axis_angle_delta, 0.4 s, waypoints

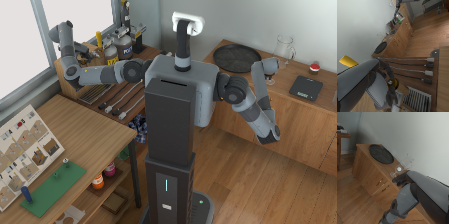R 511 -325 212, 0 0 -100, 100 0 0, 96, tips 17 -13 122, 29 106 123, 6 107 125, -18 107 121. L 306 655 270, 0 0 -100, -60 80 0, 8, tips 15 -29 106, 25 -62 107, 6 -45 63, -14 -43 57. Base. Camera -1064 -322 1395, 69 24 -68, 32 -95 -1

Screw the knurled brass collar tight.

right position: 0.1 0.0 -0.1; rotation: -0.58 0.82 -0.01 0.1
left position: 0.1 0.0 -0.1; rotation: -0.03 0.76 -0.65 0.1; gripper: 0.0; thumb: 0.2 -0.6 -0.2; index: 0.0 0.6 -0.2; middle: 0.0 0.0 0.0; ring: 0.0 0.0 0.0
base: 0.0 0.0 0.0
